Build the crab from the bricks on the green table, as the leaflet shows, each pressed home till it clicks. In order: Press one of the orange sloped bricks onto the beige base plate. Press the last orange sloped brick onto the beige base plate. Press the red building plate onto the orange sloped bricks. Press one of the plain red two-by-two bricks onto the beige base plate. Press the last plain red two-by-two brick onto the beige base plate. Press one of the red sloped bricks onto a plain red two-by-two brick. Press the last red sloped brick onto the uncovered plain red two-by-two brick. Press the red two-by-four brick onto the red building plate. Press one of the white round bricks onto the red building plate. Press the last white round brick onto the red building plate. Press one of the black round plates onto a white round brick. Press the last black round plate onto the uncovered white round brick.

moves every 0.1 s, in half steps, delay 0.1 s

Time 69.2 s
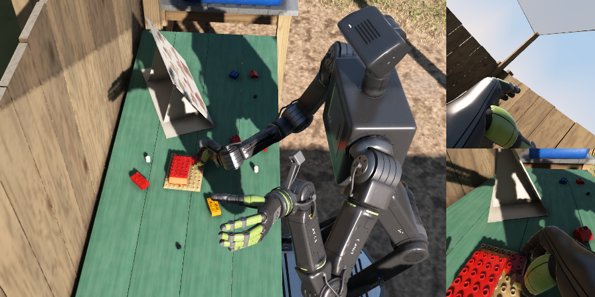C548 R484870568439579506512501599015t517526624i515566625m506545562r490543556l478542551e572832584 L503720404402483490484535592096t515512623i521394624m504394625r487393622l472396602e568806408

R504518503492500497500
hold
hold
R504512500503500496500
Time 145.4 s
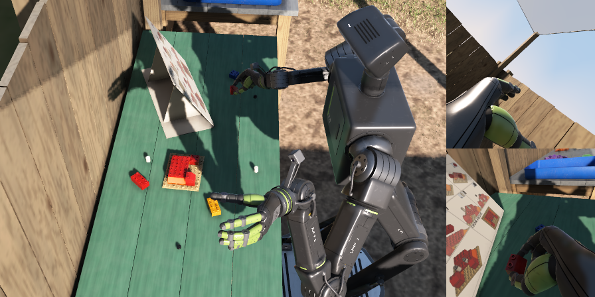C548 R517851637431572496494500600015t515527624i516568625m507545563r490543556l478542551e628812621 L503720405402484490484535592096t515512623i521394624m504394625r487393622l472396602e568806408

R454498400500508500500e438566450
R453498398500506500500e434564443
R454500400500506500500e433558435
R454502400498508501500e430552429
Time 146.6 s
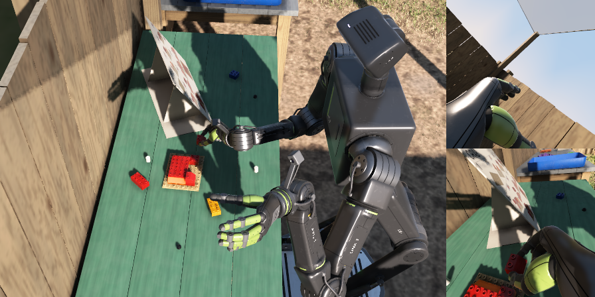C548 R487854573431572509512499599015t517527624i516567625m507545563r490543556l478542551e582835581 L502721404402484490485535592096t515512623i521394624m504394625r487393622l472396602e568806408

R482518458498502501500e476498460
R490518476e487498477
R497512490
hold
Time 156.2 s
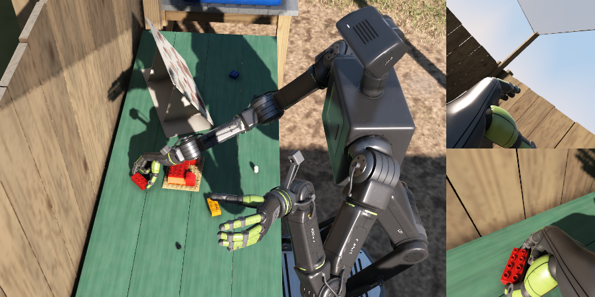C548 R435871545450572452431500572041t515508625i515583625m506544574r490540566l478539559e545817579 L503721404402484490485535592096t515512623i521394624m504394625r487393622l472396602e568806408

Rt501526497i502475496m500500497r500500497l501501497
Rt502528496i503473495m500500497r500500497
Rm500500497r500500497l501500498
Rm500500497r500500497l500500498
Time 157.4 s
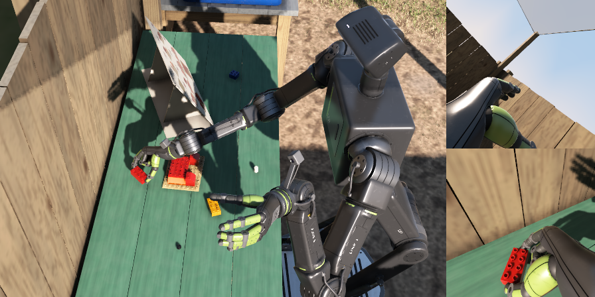C548 R437860546447572455435500576039t515509625i515581625m506545563r490541557l478541551e547818583 L502721404402484490485535592096t515512623i521394624m504394625r487393622l472396602e568806408

R537460511501530502500r500502499l500501499
R543472515501534502500
R547480515500536500500
R549484514500536500500
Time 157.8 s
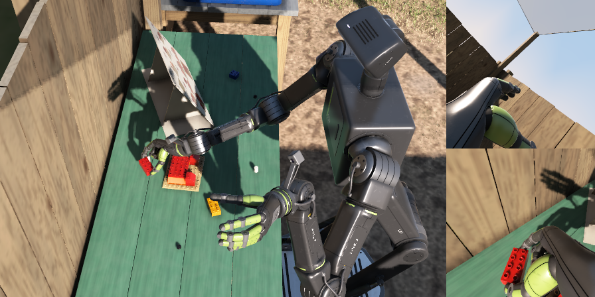C548 R445853549438572469455500589039t515509625i515581625m506545563r490543556l478542550e552822581 L503721404402484490485535592096t515512623i521394624m504394625r487393622l472396602e568806408

R550490516500536500500
R550494516500536500500
R550496516501536502500e516510479
R550500516500536500500e514508478
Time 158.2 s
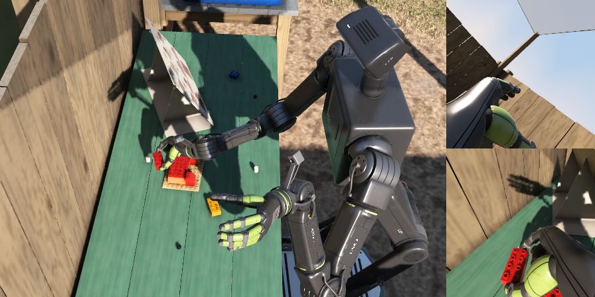C548 R455852553432572487481500598039t515509625i515581625m506545563r490543556l478542550e557826577 L503721404402484490485535592096t515512623i521394624m504394625r487393622l472396602e568806408

R550504516500536500500e514510473
R545510514500532500500e511508472
R534514510500528500500e506504475
R524516508500522500500
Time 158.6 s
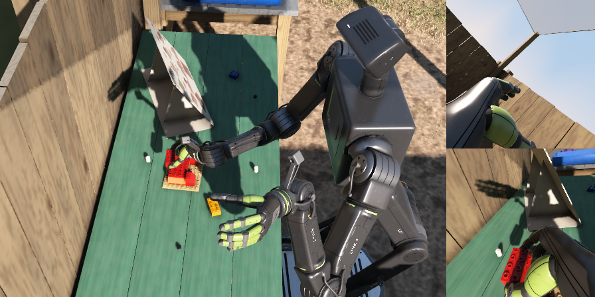C548 R464854557430572503505500600039t515509625i515581625m506545563r490543556l478542550e560828572 L503721404402484490485535592096t515512623i521394624m504394625r487393622l472396602e568806408

R514518506502516499500
R506512504
R503506501500504500500
R503500501
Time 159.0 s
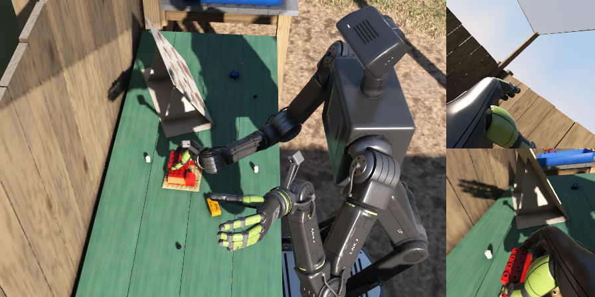C548 R466857557431572509512499599039t515509625i515581625m506545563r490543556l478542550e560828569 L502721404402484490485535592096t515512623i521394624m504394625r487393622l472396602e568806408

hold
hold
hold
R501506502
R500514500
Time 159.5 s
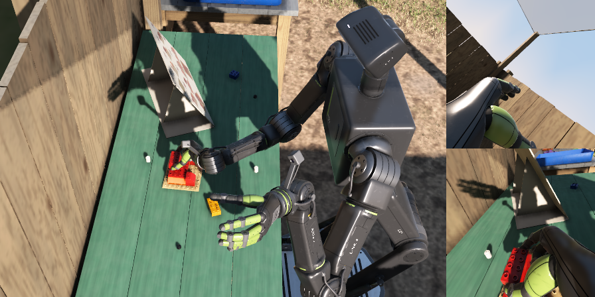C548 R466858557431572509513499599039t515509625i515581625m506545563r490543556l478542550e560828569 L503721404402484490485535592096t515512623i521394624m504394625r487393622l472396602e568806408

R502516499
R503514501t503528496
R502510504
R500506504
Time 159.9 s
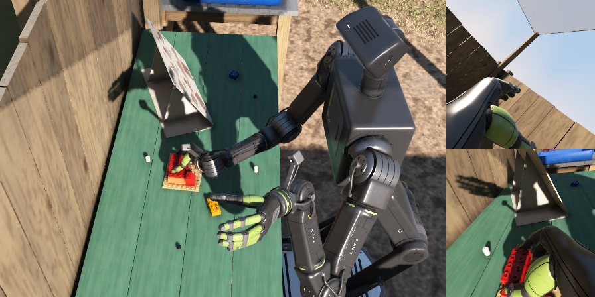C548 R466861557431572509513499599039t516509625i515581625m506545563r490543556l478542550e560828568 L503721404402484490485535592096t515512623i521394624m504394625r487393622l472396602e568806408

R500504504
R500504504
R502502504
R501502502
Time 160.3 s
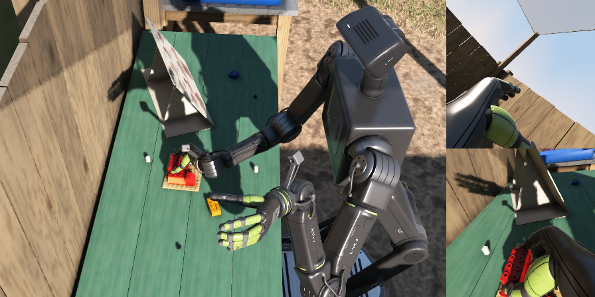C548 R466862558431572509513499599039t516509625i515581625m506545563r490543556l478542550e560828568 L503721404402484490485535592096t515512623i521394624m504394625r487393622l472396602e568806408

R503502501
hold
hold
R503510501t501532494i503469493
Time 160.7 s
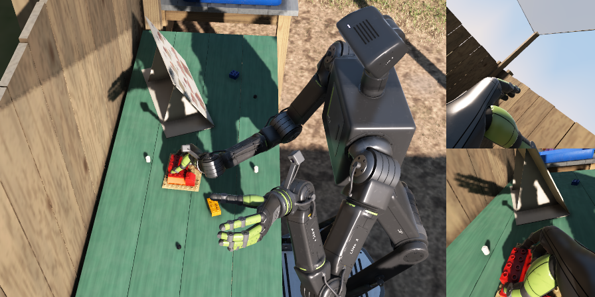C548 R466862558431572509513499599039t517509625i516581625m506545563r490543556l478542550e560828568 L503721404402484490485535592096t515512623i521394624m504394625r487393622l472396602e568806408

R504518503499500498500t501536493i503465491
R504524503t501537492i503464490
R502530504496500495500t500537492
R504532505i503463490
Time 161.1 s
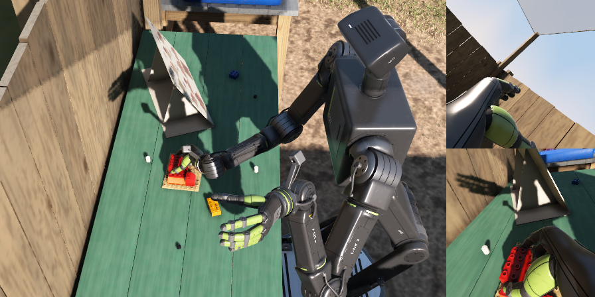C548 R466863557430571508512500599038t519510625i516582625m506545563r490543556l478542550e560828568 L503720404402483490484535592096t515512623i521394624m504394625r487393622l472396602e568806408

R506532504494500496500
R504530505491500495500
R503528505
R502528504495502494500
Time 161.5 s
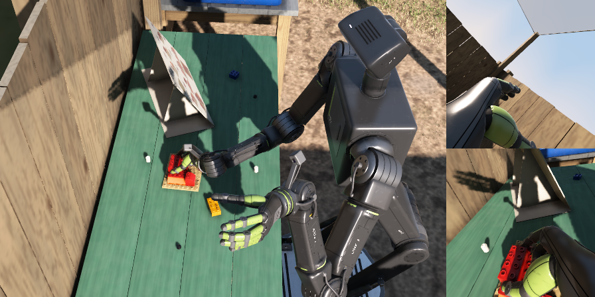C548 R466864558430571506512504599039t521509625i518581625m506545563r490543556l478542550e561828569 L503720404402483490484535592096t515512623i521394624m504394625r487393622l472396602e568806408

R502528504
R502528504496500495500
hold
R502526504t497535493i501465491
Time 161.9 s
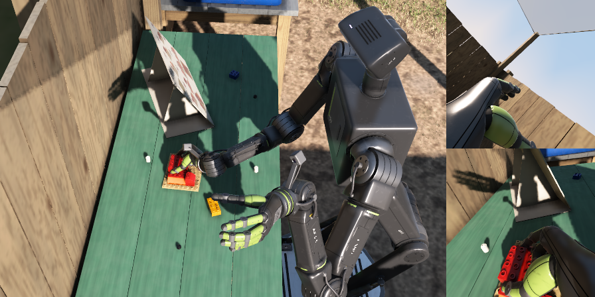C548 R466864558430571506512504599039t521509625i518581625m506545563r490543556l478542550e561828569 L503720404402483490484535592096t515512623i521394624m504394625r487393622l472396602e568806408

R501518502500500496500t497533494i501467492
R502508499505500496500t497532494i501469493
R502502499505500496500t497530495i501470494
R502498499504500498500t497529495i501471494
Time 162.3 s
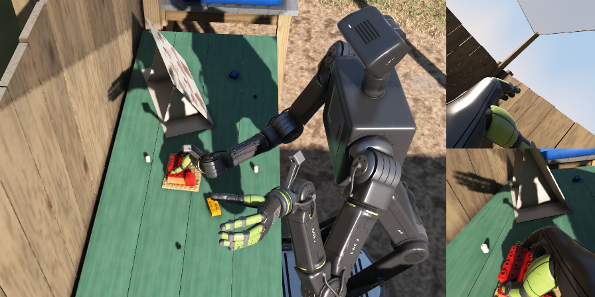C548 R466864558431572508512501599039t521509625i516581625m506545563r490543556l478542550e561828568 L503721405402484490485535592096t515512623i521394624m504394625r487393622l472396602e568806408

R504498503498498501500
R503500505492498502500t497528496
R503504505494498501500
R502506504t499527496i503472495
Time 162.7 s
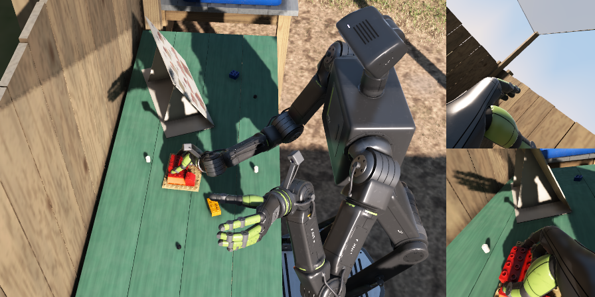C548 R466863558430571505511503599039t518509625i515581625m506545563r490543556l478542550e562829569 L503721404402484490485535592096t515512623i521394624m504394625r487393622l472396602e568806408

R502508504
R501508502
R503508501
R504508503
hold
R503508505
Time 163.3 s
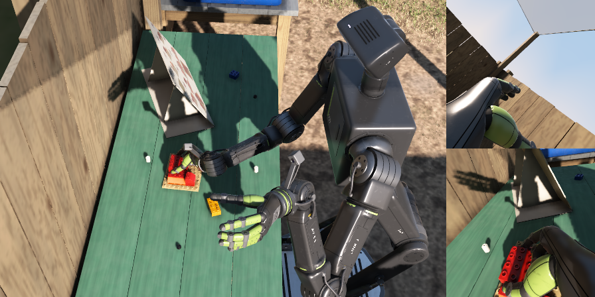C548 R466863558430571505510503599039t519509625i516581625m506545563r490543556l478542550e562829569 L503721404402484490485535592096t515512623i521394624m504394625r487393622l472396602e568806408

hold
R502508504
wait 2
R503506501
R503504501t499521498i501479497
R502502499t500507500i500493500
R502500499t500499500i500501500
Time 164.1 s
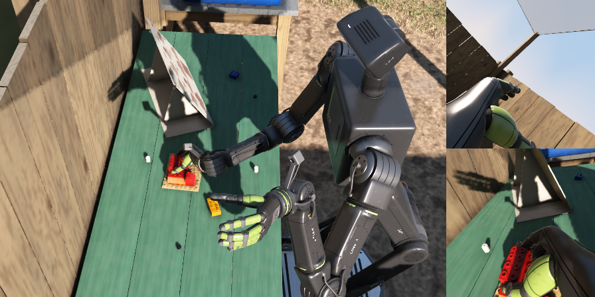C548 R466863558430571505511503599040t519508625i516582626m506545563r490543556l478542550e562829569 L503721405402484490485535592096t515512623i521394624m504394625r487393622l472396602e568806408

Rt500497500i500503500
Rt500495500i500505500
R504500503498500501500t498494500i500509500m500499505r500498504l500498504
Rt497497500i499509500m500499506r500499504l500499503
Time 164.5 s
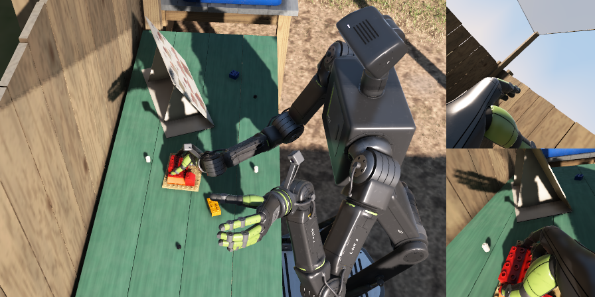C548 R466863557430571505510504599047t519503625i517586626m506545564r490542557l478541551e562829569 L503721404402484490485535592096t515512623i521394624m504394625r487393622l472396602e568806408

R502500504t497500500i498508499m500500506r500498507l501498505
Rm500500506r500499504l500499502
Rt499501500i498503499m500499505r500500503l500500502
Rt499498500i498505499r500500502l500500502
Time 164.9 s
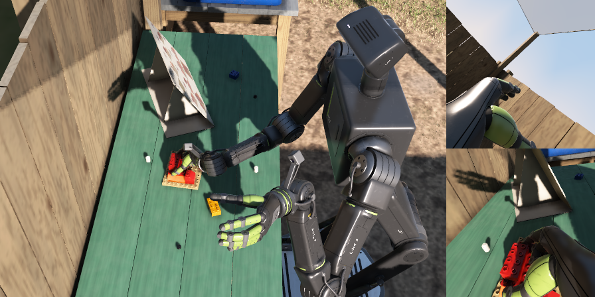C548 R466863557430571505510504599051t516503625i516592625m506544572r490541563l478540556e562829569 L503721404402484490485535592096t515512623i521394624m504394625r487393622l472396602e568806408

Rm500500502r500500502
Ri498504500r500500502
Rr500500502l500500502
R501498502
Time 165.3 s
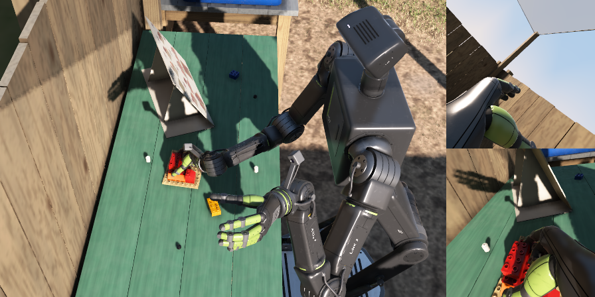C548 R466863557430571505510504599055t515500625i515596625m506544574r490541565l478540558e562829569 L503721404402484490485535592096t515512623i521394624m504394625r487393622l472396602e568806408

R501490502i499500500
R503478501i499499500l501500501e495498507
R507466492i500498500
R512460483i501497500
